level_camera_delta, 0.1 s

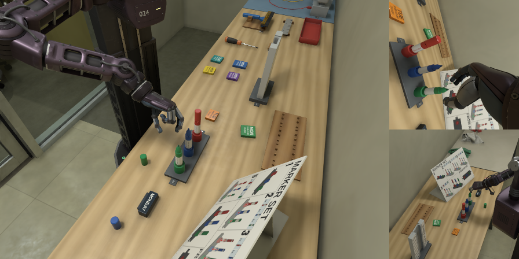R -67 518 492, 13 88 -45, 99 -13 3, 37, tips 13 15 104, 20 64 105, 6 64 106, -8 34 56, -18 33 50. Base. Camera 695, 1 73 69, 100 -2 0

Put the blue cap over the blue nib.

R464518443501525499501t500500500i500501500m500500500r500499499l500500499 B500500500
